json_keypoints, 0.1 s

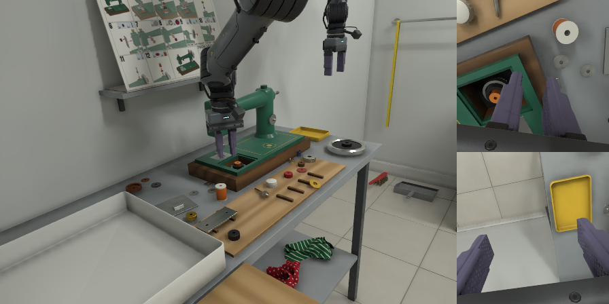R 159 -365 255, 0 0 -100, 0 100 0, 94. L 172 255 116, 1 0 -100, 52 85 1, 25. Base. Camera -430 854 449, 66 -66 -36, -73 -68 -7
{"right": {"points": [159.1, -365.2, 374.7, 158.9, -421.8, 254.5, 158.7, -307.8, 254.8]}, "left": {"points": [171.0, 254.2, 236.4, 183.7, 274.1, 116.6, 160.1, 235.3, 116.2]}, "base": [0.0, 0.0, 0.000]}

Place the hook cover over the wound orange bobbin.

{"right": {"points": [159.1, -365.0, 374.6, 158.9, -421.7, 254.5, 158.8, -307.7, 254.8]}, "left": {"points": [166.6, 276.7, 242.2, 182.0, 294.0, 122.3, 152.3, 259.6, 122.2]}, "base": [-0.1, 0.1, 0.000]}
